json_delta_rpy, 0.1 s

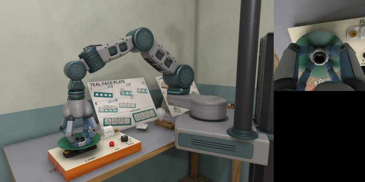R 479 326 86, 0 0 -100, -96 -26 0, 48, tips 0 -33 157, 34 0 157, 0 34 157, -33 0 157. Base. Camera -25 831 374, 45 -88 -15, -89 -45 -2

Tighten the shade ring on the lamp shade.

{"arm": {"rotation": {"roll": 0.0, "pitch": 0.0, "yaw": -12.4}, "grip": 0.21, "index": {"index_x": -1.2, "index_y": 0.0, "index_z": -0.6}}}
